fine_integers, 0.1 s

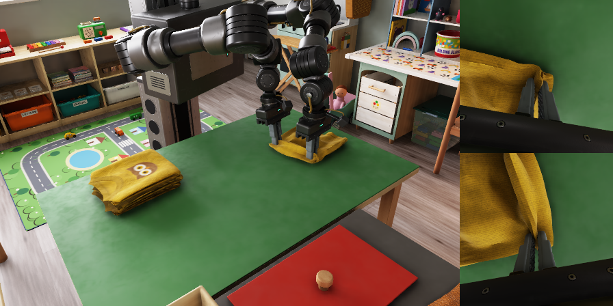R 406 -14 24, 19 -3 -98, -14 -99 0, 7. L 541 -27 24, 0 0 -100, -14 -99 0, 8. Base. Camera 980 -910 626, -56 64 -52, 77 63 -5
40638,-1426,2364,31052,-2189,2952,700,54126,-2674,2358,-31332,2180,-32,768,0,0,0

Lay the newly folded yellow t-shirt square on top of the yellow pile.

40696,-1433,3328,31070,-2202,2941,408,54144,-2686,3311,-31315,2170,-28,545,1,0,1
